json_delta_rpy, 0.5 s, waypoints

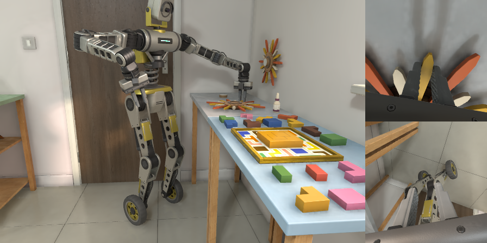R 382 -410 941, -8 39 -92, -30 -89 -35, 28. L 424 391 852, 0 1 -100, 99 16 0, 17. Base. Camera 1255 -1100 1145, -65 71 -26, 74 67 0

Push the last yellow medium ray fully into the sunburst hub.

{"right": {"position": {"x": 0.3, "y": -0.1, "z": -0.3}, "rotation": {"roll": -0.1, "pitch": 0.0, "yaw": 0.2}}, "left": {"position": {"x": 4.3, "y": -17.3, "z": 0.9}, "rotation": {"roll": -1.8, "pitch": -0.3, "yaw": -0.5}, "grip": 0.07}, "base": {"forward": 0.3, "left": 0.4, "turn_left": 0.0}}
